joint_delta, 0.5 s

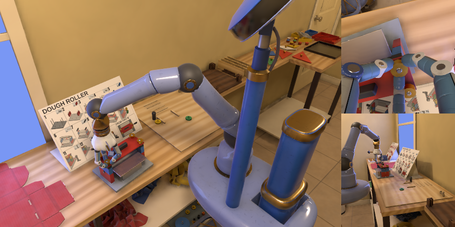R joints -59 32 -6 84 3 64 5, 355 424 128, 1 0 -100, 68 74 1, 19, tips 0 -16 145, 18 4 145, -14 10 145. Torso joints 517. Base. Camera -398 738 909, 62 -53 -58, -65 -76 -1

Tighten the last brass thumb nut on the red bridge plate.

R429510396497562507995484t500515492i473500487m519483487 B500500500
